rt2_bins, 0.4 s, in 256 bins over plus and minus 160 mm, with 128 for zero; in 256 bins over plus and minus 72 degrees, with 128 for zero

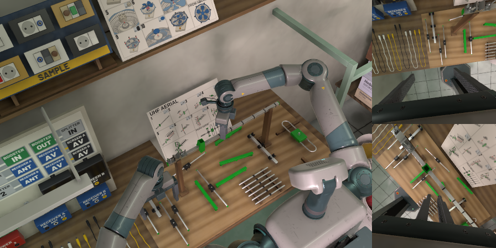R 593 -48 345, -1 2 -100, 66 -75 -2, 22. L 433 359 368, 0 0 -100, 0 -100 0, 128. Base. Camera -242 569 1666, 57 -30 -77, -53 -85 -6

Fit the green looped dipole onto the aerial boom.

0 118 57 104 128 128 116 211 128 128 128 128 128 128 0 128 128 128
